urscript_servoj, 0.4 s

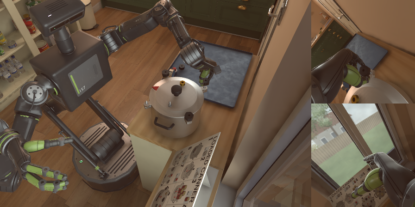R joints 48 55 13 120 59 -78 88, 477 -341 412, 69 68 -25, 72 -66 20, 96, tips 15 -12 123, 21 106 124, 4 106 125, -13 107 122, -28 104 102. L joints 125 28 -119 77 89 -106 117, 551 277 213, 0 0 -100, -16 -99 0, 19, tips 15 -23 124, 15 -69 126, 7 -45 63, -10 -43 56, -22 -42 51. Torso joints 299. Base. Camera 815 -396 898, -41 50 -77, 80 60 -4
servoj([0.8380, 0.9668, 0.2247, 2.1020, 1.0368, -1.3659, 1.5359]) # right
rq_move(0) # right
set_thumb([0.015, -0.012, 0.123]) # right
set_index([0.021, 0.106, 0.124]) # right
set_middle([0.004, 0.106, 0.125]) # right
set_ring([-0.013, 0.107, 0.122]) # right
set_little([-0.028, 0.104, 0.102]) # right
servoj([2.1732, 0.4881, -2.0773, 1.3361, 1.5605, -1.8462, 2.0398]) # left
rq_move(204) # left
set_thumb([0.015, -0.023, 0.124]) # left
set_index([0.015, -0.069, 0.126]) # left
set_middle([0.007, -0.045, 0.063]) # left
set_ring([-0.010, -0.043, 0.056]) # left
set_little([-0.022, -0.042, 0.051]) # left
set_torso([0.299])
set_base([0.000, 0.000, 0.0000])

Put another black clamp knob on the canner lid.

servoj([2.1565, 0.4965, -2.0786, 1.3575, 1.5513, -1.8342, 2.0616]) # left
rq_move(245) # left
set_thumb([0.016, -0.031, 0.122]) # left
set_index([0.016, -0.061, 0.124]) # left
set_ring([-0.010, -0.042, 0.056]) # left
set_little([-0.022, -0.042, 0.052]) # left
set_base([0.000, 0.000, -0.0003])
